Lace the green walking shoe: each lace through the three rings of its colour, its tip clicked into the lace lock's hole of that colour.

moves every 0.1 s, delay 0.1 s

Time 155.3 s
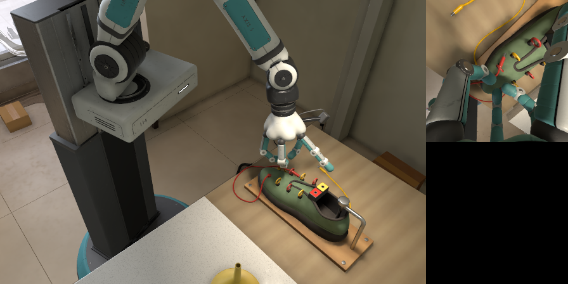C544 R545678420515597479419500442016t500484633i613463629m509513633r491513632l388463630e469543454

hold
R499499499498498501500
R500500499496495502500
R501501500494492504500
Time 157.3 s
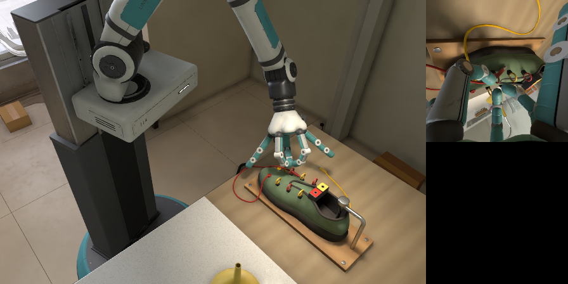C544 R549682419514575435494435424016t500484633i613463629m510513633r491513632l388463630e483550462

R500502500491488506500
R500501499493491505500
R500500499496494503500
R499500500498497501500
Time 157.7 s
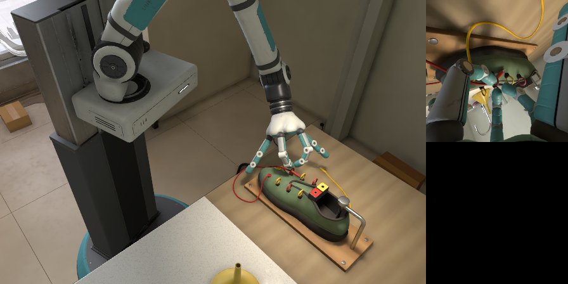C544 R550683419519568429512427432016t500484633i613463629m510513633r491513632l388463630e486552464

hold
hold
hold
R502497499
R505495499499501499500
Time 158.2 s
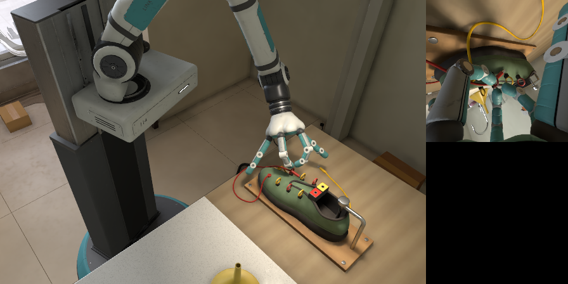C544 R550683419519568429513427433016t500484633i613463629m510513633r491513632l388463630e486552464

R508493500497502499500
R509494500497502499500
R505501497497501499500
R500508494498501499500
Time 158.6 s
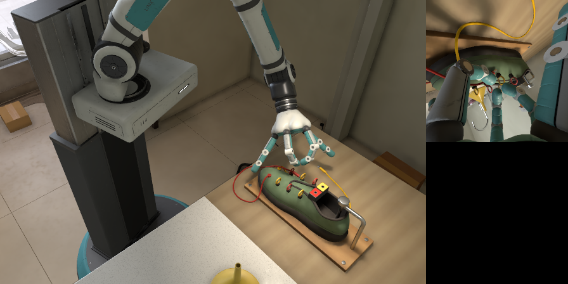C544 R554681418519565426510424436016t500484633i613463629m510513633r491513632l388463630e488554465

R497511492498501499500
R497510493498501498500
R497508494
R499505495
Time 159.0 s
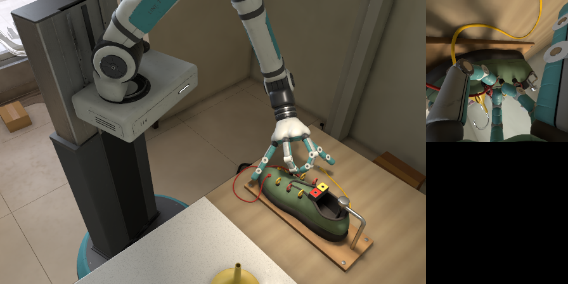C544 R554686415518562424508422438016t500484633i613463629m510513633r491513632l388463630e492557464

R499503496
R499501497
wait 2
Rt500501501m499499500r501499501
Rt500504501m497496500r503496501
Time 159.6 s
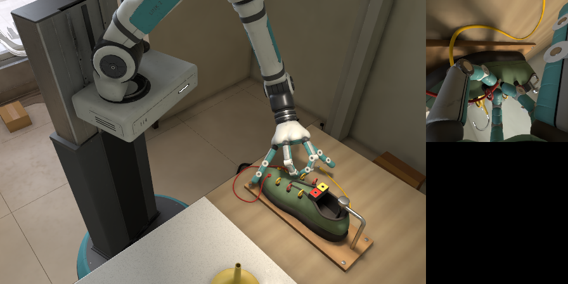C544 R554687414519562424508422438015t500485632i613463629m509513633r491513632l388463630e494558463

Rr503496500
Rt500504501m497496500r503495500
Rt500504501m497496500r503495500
Rt500500501m496496500r501499500
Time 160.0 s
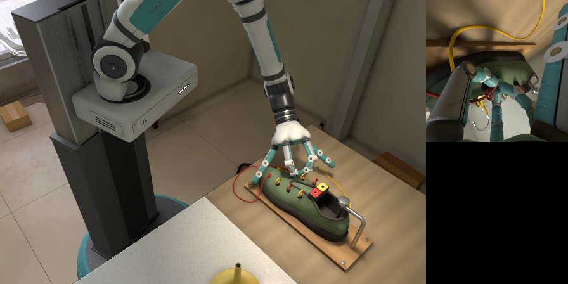C544 R554687414519562424508422438006t500489632i613463629m507509633r493509634l388463630e494558463

R498500498m495495501r501500498
Rt500502499m498498498r503497497
Rt500504497i497501502m497498495r505494495l502501501
Rt500505497i495501504l504501503
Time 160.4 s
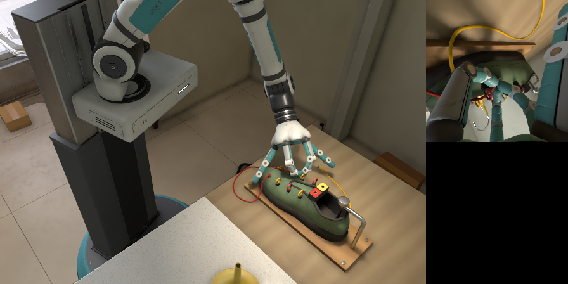C544 R554687414519562424508422438004t500490632i613463629m506506634r493509634l388464630e493558463

Rt500505497i495502505m496497496l505501504
R499499498500500501500t500505497i497501502m496497496r504494496l505501504
R500499498500498503500t500506496i499501501r505493495l505501504
R501499498500496506500i497501502m495496495l505501504
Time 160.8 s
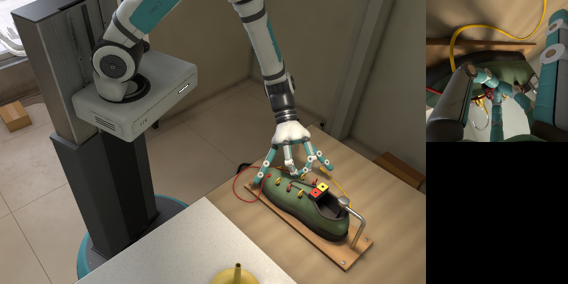C544 R554687414518563424510422438003t500491632i605466636m506506633r494508633l393466634e493558463

R502498498500494509500t500507495i495502504
R503497498501493510500m495495494r505493494l503500502
R503495499501494509500t500508494i495501503r506493494l502500501
R504493500500496506500t500507494m495495495l502501501
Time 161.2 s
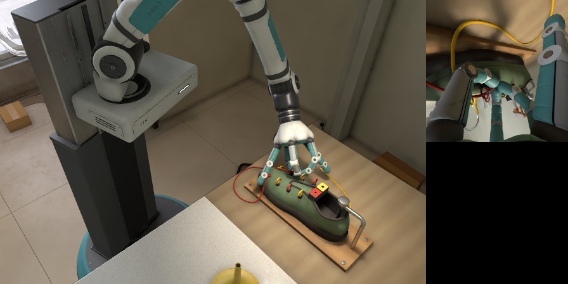C544 R555686414516566427526426438002t500491633i601467639m506506633r494507633l398466638e493558462

R505492501t500508493i497501502m494495494
R504493501i496502503r506493494l499500500
R502494501t500508494i495502503m495496495r506494494
R501496500t500506495i498501501m496497497r506496495
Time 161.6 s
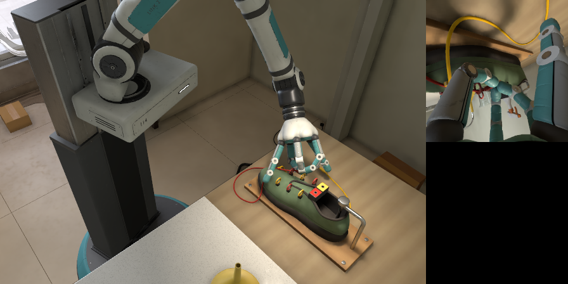C544 R557684414515566427530426439002t500490633i596469642m506505631r493506633l402468641e492557462

Rl499500499
Ri499500500l501501501
Ri498500501l503501502
Ri497501501r505495495l502501501
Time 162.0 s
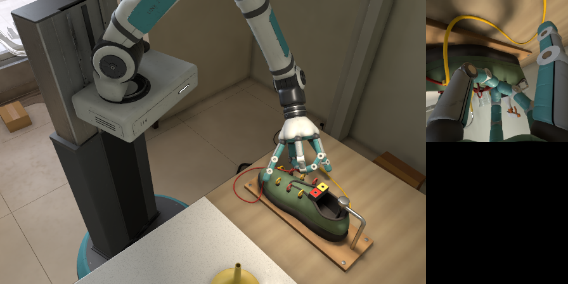C544 R558683414515566427530426439002t500490633i594470643m506505632r493507633l401468641e492557462

Ri497501501l500500499
Rl501500500
Ri498501501l503501502
Rl506502503
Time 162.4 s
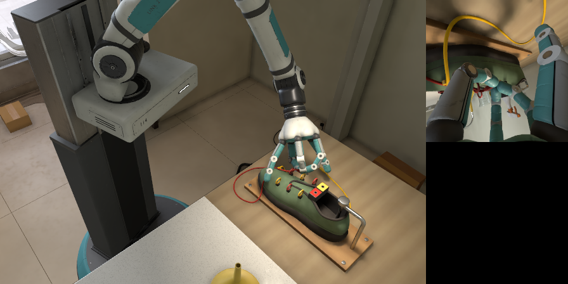C544 R558683414515566427530426439002t500490633i591471644m506505632r493507633l403469641e492557462

R498496499503502498500
R496493499506505496500
R495490498509508494500l503501501
R494488497511510493500
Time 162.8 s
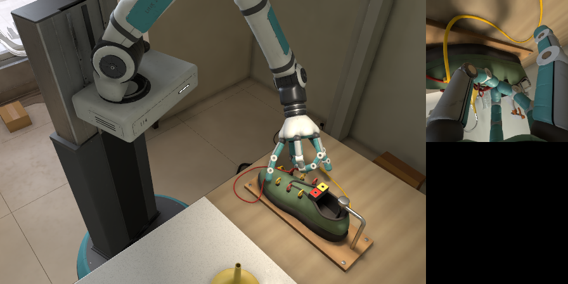C544 R557682414514570430524429434002t500490633i589471645m506505632r493507633l409471644e490555462

R494488495512510492500
R494490493512510492500
R494492490513511492500
R494493489513511492500
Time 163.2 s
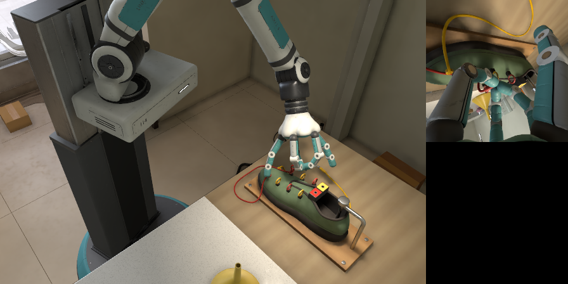C544 R555678412513580441504441420002t500490633i589471645m506505632r493507633l411471645e482550458

R494495489512510492500
R494496489512510492500
R496496488512510493500
R499495487512510493500
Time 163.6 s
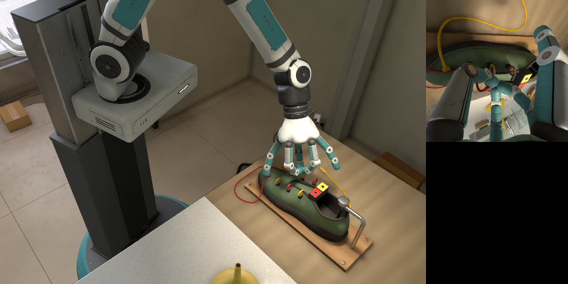C544 R553676408515588455484457411002t500490633i589471645m506505632r493507633l411471645e476547454

R506493485511509493500
R512491483510509493500
R515492482510509493500
R515494482510508493500
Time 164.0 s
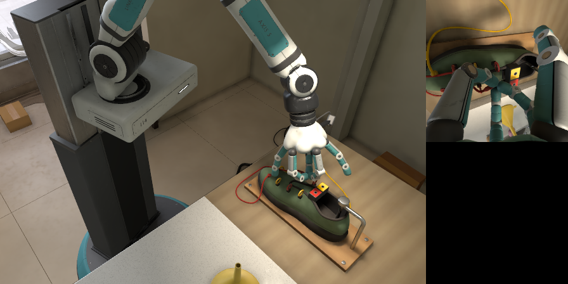C544 R557674401519592467467475409002t500490633i589471645m506505632r493507633l411471645e474547450

R514495483508507494500
R513497485506505495500
R510501489504503497500
R506503493
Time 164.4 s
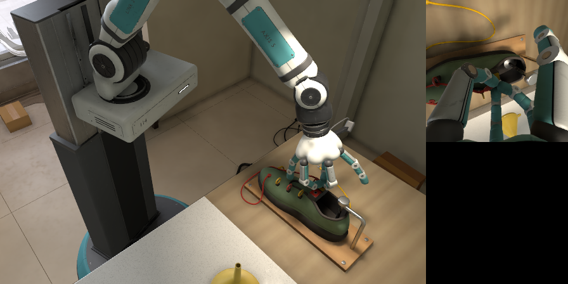C544 R564673394524594476458488410002t500490633i589471645m506505632r493507633l411471645e477549445

R501503498
R498502500
hold
hold
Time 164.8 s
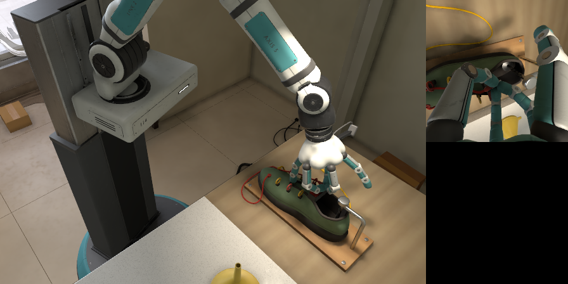C544 R565674394525594476457489410002t500490633i589471645m506505632r493507633l411471645e478550443

hold
hold
Rt500505496m497498497r504496496
Rt500502499m499499499r501498499
Rt500499500m500501500r500501500
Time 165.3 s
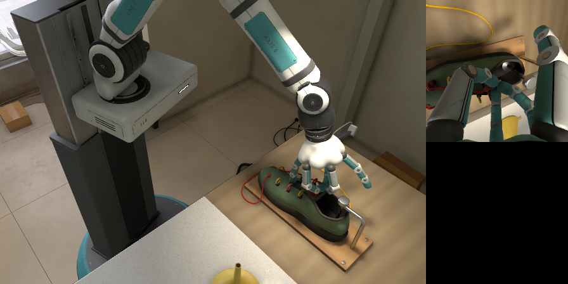C544 R565674394525594476457489410002t500490633i589471645m506505632r493507633l411471645e478550443

Rm500501500
Rt500499500m501501500r500501500
Rt500499500m501501500r499501500
Rt500497500m502503500r498502500
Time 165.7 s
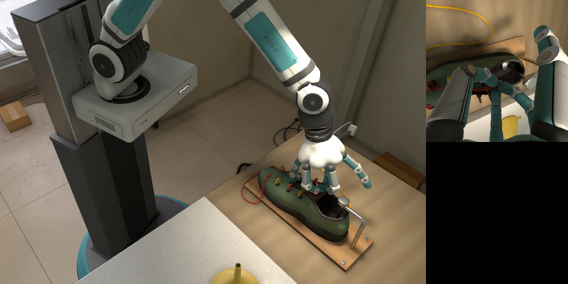C544 R565674394525594476457489410005t500489633i589471645m507506632r492508634l411471645e478550443

Rt500494499i507498497m503506500r497505499l493498497
Rt500496499i513496492r498504499l485495491
R498499500i513496492m501504501r500503500l484495491
Ri513496491l486495490
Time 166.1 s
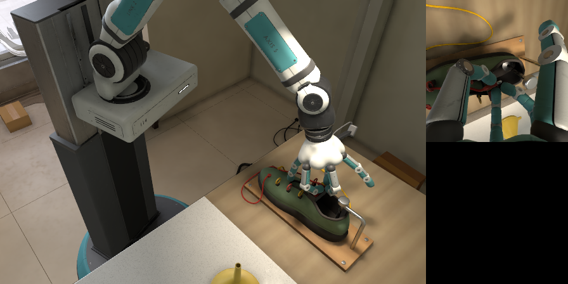C544 R565674394525594476457489410015t500484632i598469641m510511632r490512632l401468640e478550443

R498497500i511496492l490497492
R498496501i508497493l493498494
R497494502i505498495m500501500
R495492503500501500500
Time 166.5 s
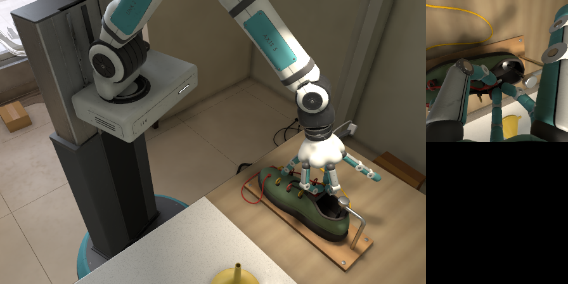C544 R564673394525594476457489410015t500484632i610464632m509512632r491513633l389464631e478550443

R491493506500503498500i502499498
R487495510500505497500i502499498
R484496512500506496500
R484497513499506495500i504499496
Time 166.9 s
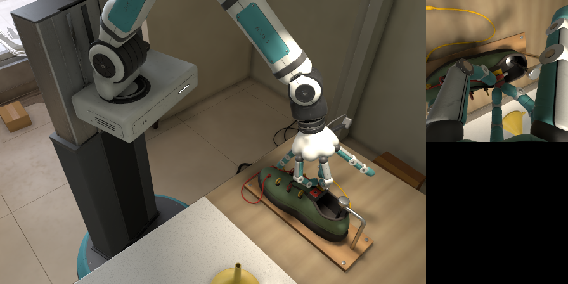C544 R560671397526593475452490413016t500484632i609465633m509513632r491513633l387464629e474547446

R486498511499506496500
R489498508500504497500
R494498504i502499498
R497499501500501500500
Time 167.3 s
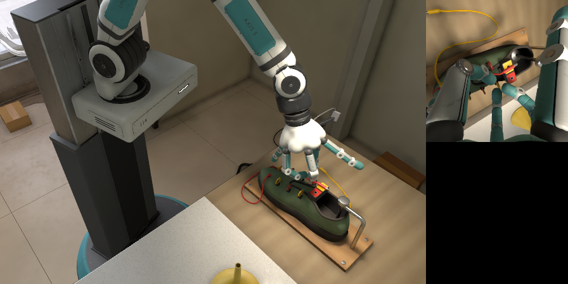C544 R556670402529591472445492417016t500484632i609465633m509513632r491513633l387464629e469544450

hold
Ri504499496
hold
R499500499502503500500
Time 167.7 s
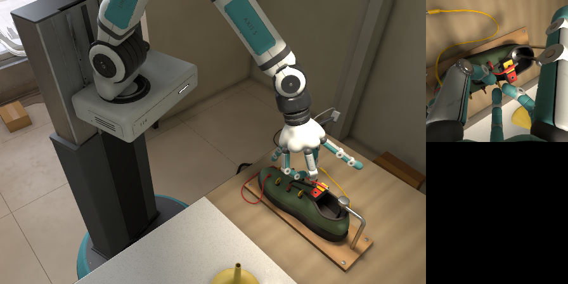C544 R556670402529591471445491417016t500484632i609465633m509513632r491513633l387464629e469544450

R500501499503507500500
R502502498505511500500
R503502497506514500500
R502502497507515501500
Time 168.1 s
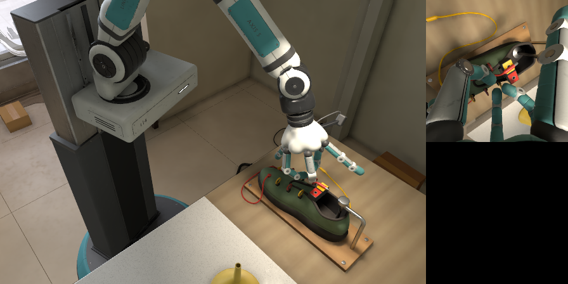C544 R557671401525593473435496424016t500484632i609465633m509513632r491513633l387464629e470545449

R502503497507515501500
R503504497507514500500
R502504498505511500500
R501505498503507500500
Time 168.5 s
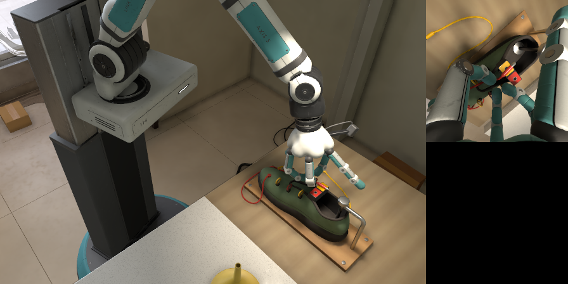C544 R558673400519596478420502440016t500484632i609465633m509513632r491513633l387464629e474547447

R500506498
R500505498
R500503498
hold
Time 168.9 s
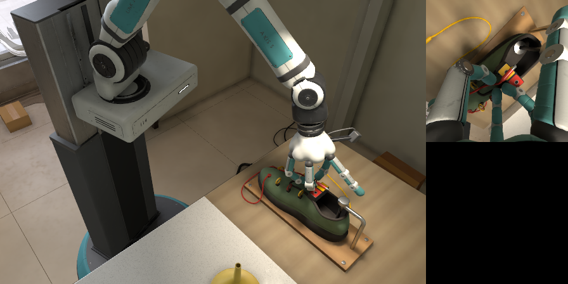C544 R559676400518596479418503443016t500484632i609465633m509513632r491513633l387464629e477549445

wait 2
R498500500t500503500m498498500r502497499
Rt500505500m497496500r503496499
Rr503496500
Rt500505500m497496500r503496500
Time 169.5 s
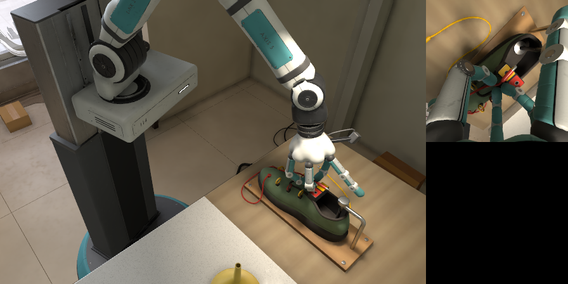C544 R559676399518596479418503443011t500487632i609465633m508511633r492511632l387464629e477549445

Rt500505500m497496500r503496500
Rt500505500m497496499r504496500
Rt500505500m496495501r505495502
Rt500506500m495494501r505495501
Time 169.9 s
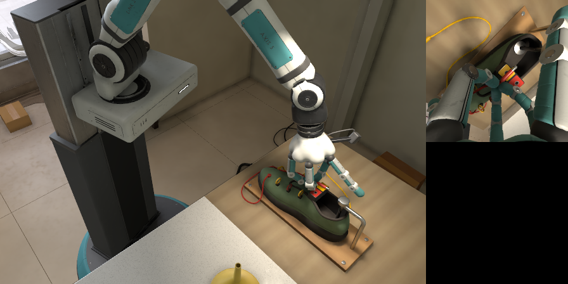C544 R559676399518596479418503443002t500492633i609465633m506508634r494507634l387464629e477549445

Rt500501498m495494499r506494498
Rt500504497m496496497r504496497
Rt500506495i502499498m495495496r505496496l503501502
Rt500506496i500500499m495496496l504501504
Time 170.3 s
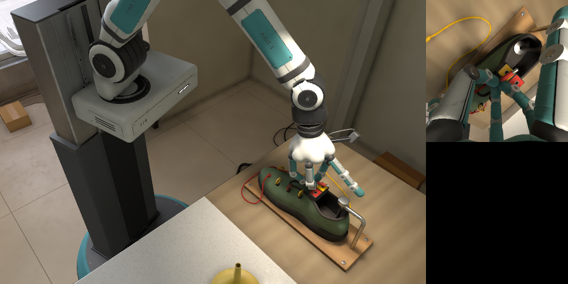C544 R559676400518596479418503443000t500492635i609465633m506505637r495503637l387464629e477549445

R499498500i499500501l506502505
R498497501l506502505
R496496502
R494494503500501500500i500501500l504501503
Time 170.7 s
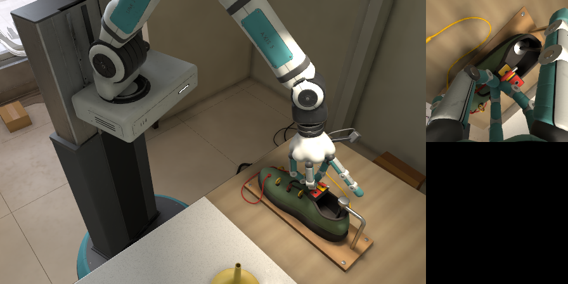C544 R559676400518596479418503443000t500493635i607465635m506506637r494503637l393466635e477549445

R492493504500504501500i499500501l503501502
R489494507499508501500
R487495508499510502500i499500501
R489495506499509502500
